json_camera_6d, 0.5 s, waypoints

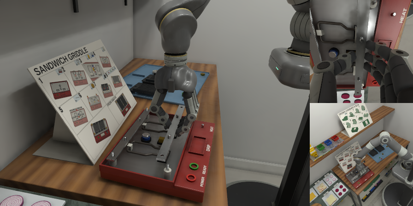R 60 58 697, 3 91 41, 97 8 -24, 16, tips 0 -23 175, 30 16 178, 0 16 178, -30 16 178. Base. Camera 1301, 3 -91 -42
{"arm": {"position": [0.060, 0.058, 0.697], "rotation": [0.254, -0.402, 0.880, 0.967, 0.076, -0.245], "gripper": 0.016, "thumb": [0.000, -0.023, 0.175], "index": [0.030, 0.016, 0.178], "middle": [0.000, 0.016, 0.178], "ring": [-0.030, 0.016, 0.178]}, "base": [0.000, 0.000, 0.000]}

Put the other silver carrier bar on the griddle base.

{"arm": {"position": [0.077, 0.063, 0.687], "rotation": [0.273, -0.391, 0.879, 0.961, 0.073, -0.266], "gripper": 0.001, "thumb": [0.000, -0.001, 0.165], "index": [0.030, 0.004, 0.173], "middle": [0.000, 0.005, 0.173], "ring": [-0.030, 0.004, 0.173]}, "base": [0.000, 0.000, 0.000]}
